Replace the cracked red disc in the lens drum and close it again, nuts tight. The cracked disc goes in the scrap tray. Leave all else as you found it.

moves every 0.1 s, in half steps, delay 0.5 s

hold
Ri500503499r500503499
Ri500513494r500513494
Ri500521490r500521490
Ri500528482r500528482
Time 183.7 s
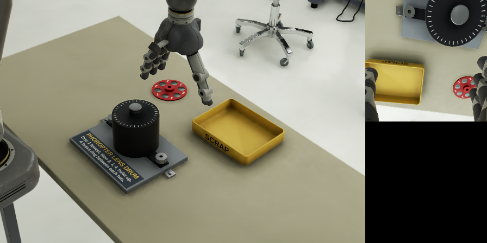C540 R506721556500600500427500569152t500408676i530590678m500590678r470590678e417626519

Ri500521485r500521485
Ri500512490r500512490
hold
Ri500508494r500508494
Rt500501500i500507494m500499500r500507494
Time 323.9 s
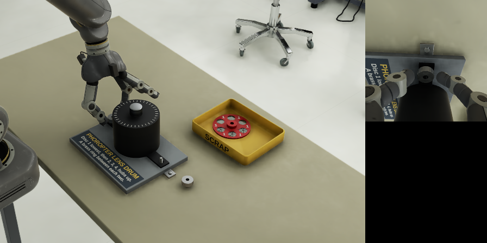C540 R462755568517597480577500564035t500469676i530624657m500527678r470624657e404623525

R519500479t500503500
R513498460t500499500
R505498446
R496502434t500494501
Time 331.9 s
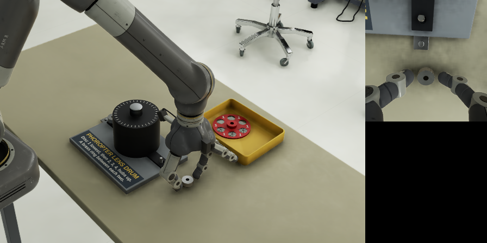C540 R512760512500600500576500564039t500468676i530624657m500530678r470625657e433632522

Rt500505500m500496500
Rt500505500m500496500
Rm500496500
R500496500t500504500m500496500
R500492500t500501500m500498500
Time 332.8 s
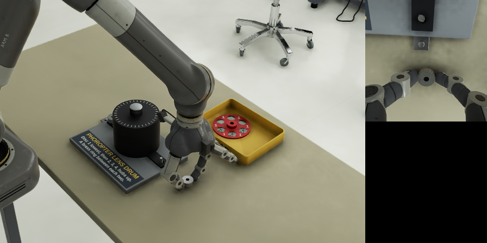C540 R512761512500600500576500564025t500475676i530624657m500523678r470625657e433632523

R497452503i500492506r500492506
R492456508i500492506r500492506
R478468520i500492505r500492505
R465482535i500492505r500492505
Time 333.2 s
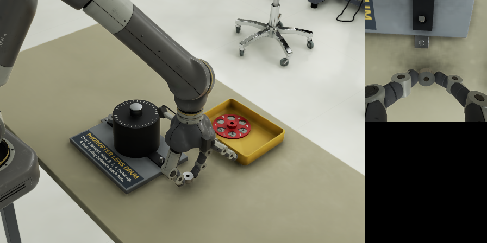C540 R512756512500600500576500564022t500477675i530620661m500522678r470619662e431630522

R451492547i500492505r500493505
R442500553i500492505r500492505
R450508545i500492505r500494503
R465514535i500491504r500501499
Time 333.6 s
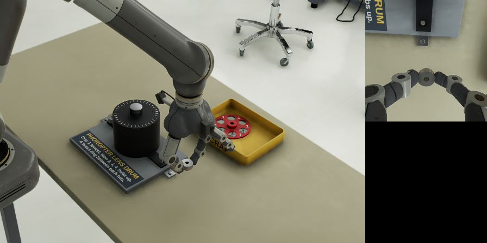C540 R509747514501600500576499564022t500477675i530611667m500522677r470611668e424627520

R482518519r500500499
R493518505i500496502r500498501
R498512501
Rr500495502
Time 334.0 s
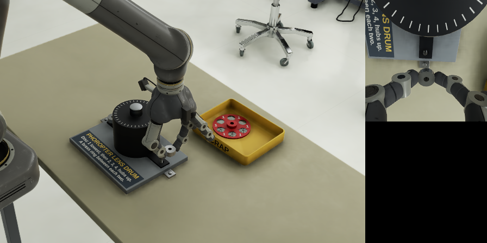C540 R498746524501600500577499564022t500477675i530602673m500522677r470601674e414624519

hold
hold
R500506500i500499500r500498501
R500512500
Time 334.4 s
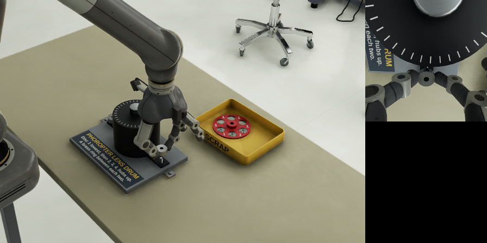C540 R496750527500600500576500564022t500477675i530595676m500522677r470600674e414625520

R500514500
R500512500
R500512500
R500512500
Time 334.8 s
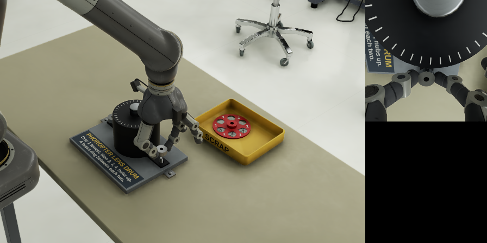C540 R495751527500600500576500564022t500477675i530595676m500522677r470596676e414625520

hold
hold
hold
R500500500
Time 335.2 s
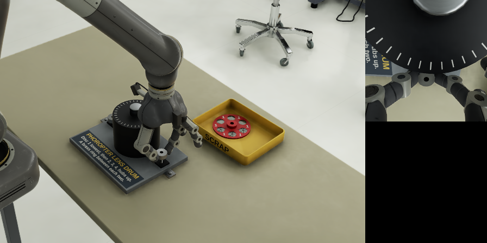C540 R496754527500600500576500564022t500477675i530594676m500522677r470595676e416625521

Rt500508498m500487496
R500502500t500503499m500496499
R500502500t500499500m500501500
R500502500t500498500m500502500
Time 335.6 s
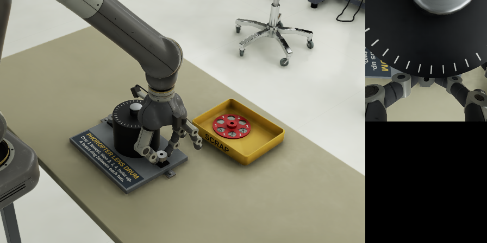C540 R495754527500600500576500564022t500477675i530594676m500522677r470595676e417625521

Rt500497500m500503500
Rt500497500m500503500
R500500500501500502500
R501500497511500511500t500498500i500509496r500508496
R504498494521500519500t500498500i500517491m500501500r500517491
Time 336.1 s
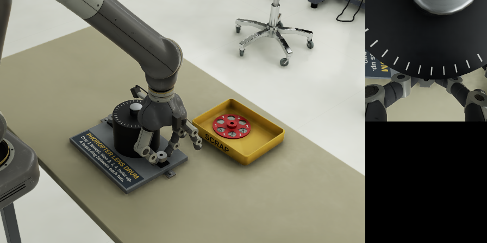C540 R495755527500600500576500564025t500475676i530594676m500523678r470595676e417625521

R506500493525500522500i500517491m500501500r500517490
R505500502524500520500i500516490m500501500r500516490
R512500528516500513500i500515489r500514490
R520500548i500512490r500512491
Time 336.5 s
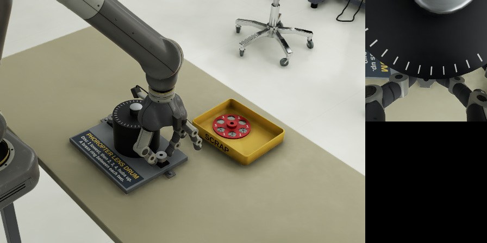C540 R495755527497600503576500564030t500472676i530595676m500526678r470596676e419626521

R518500553r500507494
R518502547t500509499
R525500524t500513498
R526500500t500512498
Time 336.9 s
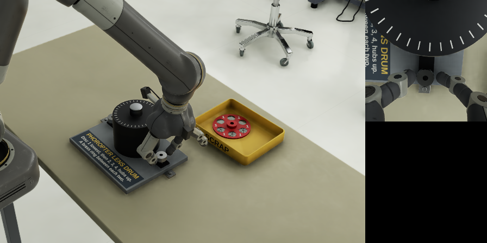C540 R497755529483597519576500565035t500468676i530616664m500527678r470617664e429629521

R525500476t500509498
R521500456
R515502444t500499500
R504504442t500493502
